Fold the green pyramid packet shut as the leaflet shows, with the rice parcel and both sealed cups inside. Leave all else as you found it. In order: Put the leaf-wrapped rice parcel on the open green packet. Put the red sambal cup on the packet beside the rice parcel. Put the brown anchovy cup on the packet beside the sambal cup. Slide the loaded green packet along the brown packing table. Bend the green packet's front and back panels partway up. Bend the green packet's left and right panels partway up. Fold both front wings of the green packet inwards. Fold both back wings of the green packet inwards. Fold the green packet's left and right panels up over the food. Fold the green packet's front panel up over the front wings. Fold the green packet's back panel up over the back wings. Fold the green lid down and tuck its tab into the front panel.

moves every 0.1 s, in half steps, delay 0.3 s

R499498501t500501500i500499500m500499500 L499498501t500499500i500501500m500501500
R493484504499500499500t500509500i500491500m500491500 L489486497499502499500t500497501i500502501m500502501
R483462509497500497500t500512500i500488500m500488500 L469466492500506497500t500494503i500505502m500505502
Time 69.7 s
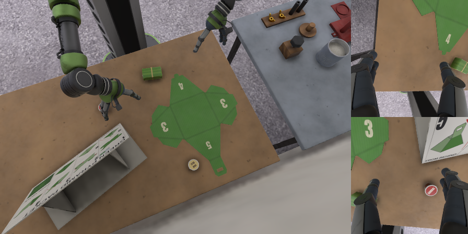C573 R451696322509599486416500446126t500425646i512574647m488574647e414615401 L542696394492595470414478454126t500575645i512426647m488426647e503615474

R469432515494502497500t500511499i500489499m500489499 L443438484498510493500t500498501i500502501m500502501
R455404518491502494500t500510499i500490499m500490499 L418412476500514489500t500496501i500504501m500504501
R442384522489502495500t500511500i500489500m500489500 L398396471500516489500t500493501i500505501m500505501
R435376527489502495500t500503500i500498500m500498500 L385390467500518489500t500493502
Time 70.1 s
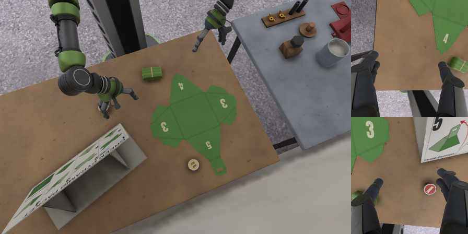C573 R450691323510598485416500446108t500437646i512562647m488562647e414616404 L539692393492595470412479456125t500571647i512429648m488429648e501615476

R431374528489504495500t500507501i500495501m500495501 L376394464500520489500t500505498i500496498m500496498
R427376530490504493500t500501500i500499500m500499500 L372398460498520487500i500495498m500495498
R426392528490504493500t500504500i500496500m500496500 L371404459498520487500
R427414527490502493500 L366408457497520489500
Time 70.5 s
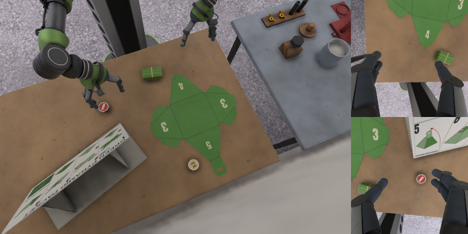C573 R441675325512597480415500447093t500444646i512555647m488555647e412615412 L525678388496596471408485463115t500565649i512433649m488433649e496616481

R441448521491502494500 L362416459497520489500
R456482514t500506500i500495500m500495500 L356428456497520489500
R476502508496500499500t500502500i500498500m500498500 L365450459500520489500
Rt500499500i500500499m500500499 L380478460498518490500
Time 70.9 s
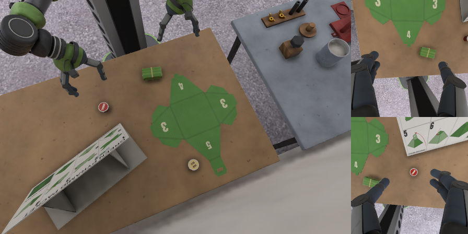C573 R429658330516595473414500449086t500448646i512551647m488551647e414615421 L501661381501596471403493475126t500573646i512429647m488429647e496615484

R496504501i500501500m500501500 L412500468498514493500
Ri500501500m500501500 L443516478
L470518491
hold
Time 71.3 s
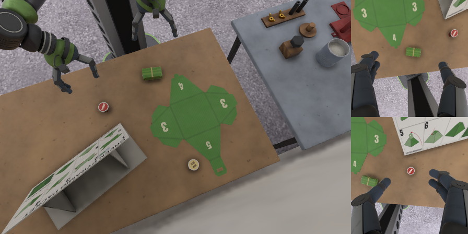C573 R426658330517594471414500449083t500449646i512549646m488549646e415614422 L482655374504595470401499485126t500573646i512428647m488428647e497616479

hold
L499500501500500500500
hold
hold
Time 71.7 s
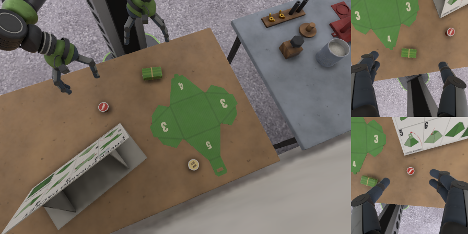C573 R426658330517594471414500449084t500449646i512550647m488550647e415614422 L478658372504595470401500486126t500573646i512428647m488428647e497616477

hold
hold
R499498504 L499498504
R499496504
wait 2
R500498503
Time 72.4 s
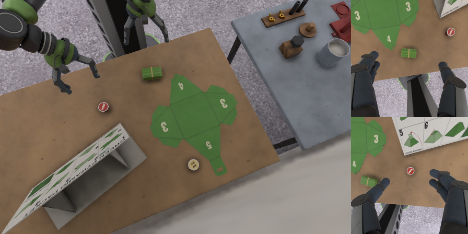C573 R426658330517594472414500449084t500449646i512550647m488550647e415614422 L478658372504595470401500486126t500573646i512428647m488428647e497616477

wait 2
R500500503
R500506503e500508500 L500506503e500508500
R500518503e500520500 L500518503e500520500
R500534503e500536500 L500534503e500536500
R500548503e500548500 L500548503e500548500
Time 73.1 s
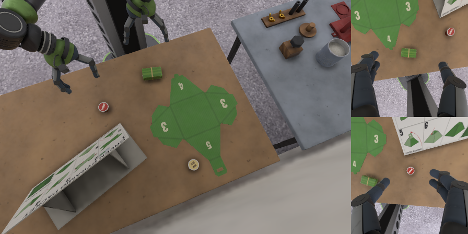C573 R426658330517594471414500449084t500449646i512550647m488550647e415614422 L478658372504595470401500486126t500573646i512428647m488428647e497616477

R500562503e500554500 L500562503e500554500
R500566503e500556500 L500566503e500556503
R499562501e500556500 L500562503e500556500
R499558501e500556500 L500558503e500556500
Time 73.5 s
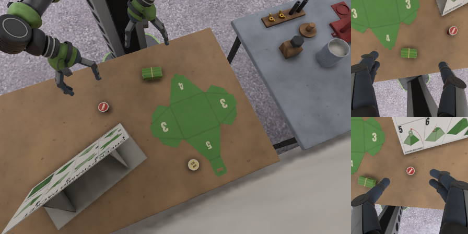C573 R426665331517594471414500449084t500449646i512550647m488550647e415621422 L478665373504595470401500486126t500573646i512428647m488428647e497622477

R499556501e500556500 L499556501e500556500
R500556503e500556500 L499556501e500556500
R500552503e500556500 L499554501e500556500
R500552503e500556500 L500552503e500556500
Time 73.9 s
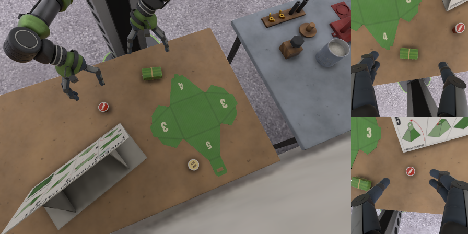C573 R426674330517594471414500449084t500449646i512550647m488550647e415628422 L478674373504595470401500486126t500573646i512428647m488428647e497629477

R500554503e500556500 L500556503e500556500
R500554503e500556500 L500554503e500556500
R500554503e500556500 L500556503e500556500
R499554501e500556500 L500554503e500556500
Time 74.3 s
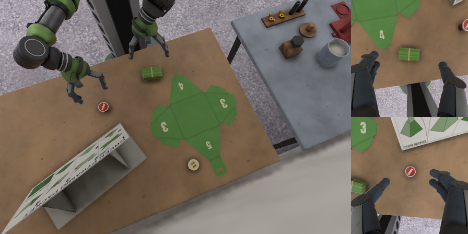C573 R426684330517594471414500449084t500449646i512550647m488550647e415639422 L478684372504595470401500486126t500573646i512428647m488428647e497640477

R499554501e500556500 L500554503e500556500
R499550501e500556500 L499550501e500556500
R500540503e500556500 L499540501e500556497
R500526503e500542500 L499526501e500542497
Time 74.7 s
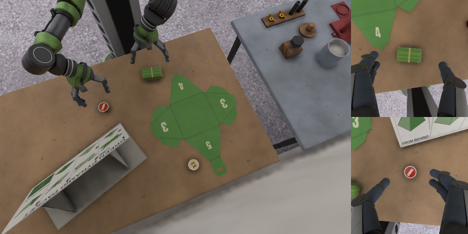C573 R426693331517594471414500449084t500449646i512550647m488550647e415648422 L478693373504595470401500486126t500573646i512428647m488428647e497649477

hold
hold
hold
hold
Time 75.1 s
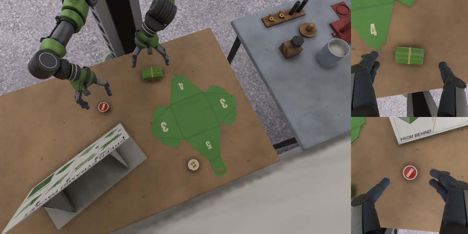C573 R426698331517594472414500449084t500449646i512550647m488550647e415654422 L478698373504595470401500486126t500573646i512428647m488428647e497655477

R501522499t500504500i500495500m500495500 L501522499t500496500i500505500m500505500
R503542494 L503544497
R506562491500502500500t500505500i500495500m500495500 L504562493t500496500i500504500m500504500
R507568490t500505500i500495500m500495500 L504568493t500496500i500504500m500504500
R506564491t500505500i500495500m500495500 L503564491t500496500i500504500m500504500
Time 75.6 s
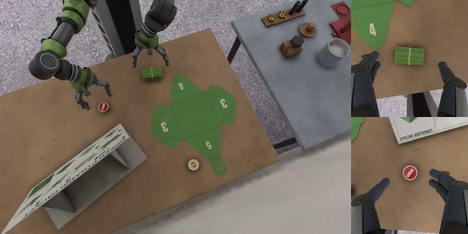C573 R426700330517594471414500449080t500451646i512548647m488548647e415655422 L478699372504595470401500486123t500571646i512431647m488431647e497656477

R504554493500500500500t500505500i500495500m500495500 L501556493t500496500i500504500m500504500
R504540496t500505500i500495500m500495500 L500542497t500497500i500504500m500504500
R503528497t500505500i500495500m500495500 L500528500t500497500i500504500m500504500
Rt500505500i500495500m500495500 L500516500t500497500i500504500m500504500
